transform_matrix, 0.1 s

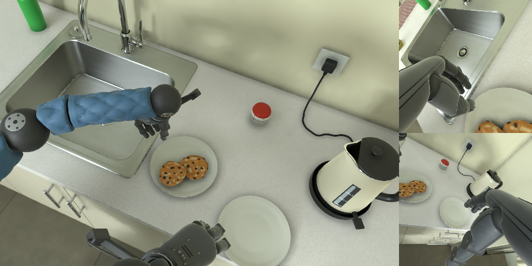R 491 -83 1194, 0 0 -100, 100 0 0, 96, tips 17 -13 122, 29 106 124, 6 107 125, -18 107 121. L 667 247 1005, 1 -26 -97, 6 -97 25, 21, tips 17 -28 123, 25 -66 125, 6 -65 125, -14 -66 121. Camera 403 -159 1794, 38 36 -85, 76 -64 7
right matrix: 0.000 1.000 -0.002 0.491 1.000 0.000 -0.001 -0.083 -0.001 -0.002 -1.000 1.194; gripper: 0.096; thumb: 0.017 -0.013 0.122; index: 0.029 0.106 0.124; middle: 0.006 0.107 0.125; ring: -0.018 0.107 0.121
left matrix: 0.998 0.058 0.005 0.667 0.057 -0.965 -0.255 0.247 -0.010 0.255 -0.967 1.005; gripper: 0.021; thumb: 0.017 -0.028 0.123; index: 0.025 -0.066 0.125; middle: 0.006 -0.065 0.125; ring: -0.014 -0.066 0.121

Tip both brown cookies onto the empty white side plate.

right matrix: 0.000 1.000 -0.002 0.491 1.000 0.000 0.000 -0.083 0.000 -0.002 -1.000 1.194
left matrix: 0.997 0.082 0.017 0.675 0.083 -0.968 -0.239 0.241 -0.004 0.239 -0.971 0.982; middle: 0.006 -0.066 0.125; ring: -0.015 -0.066 0.121
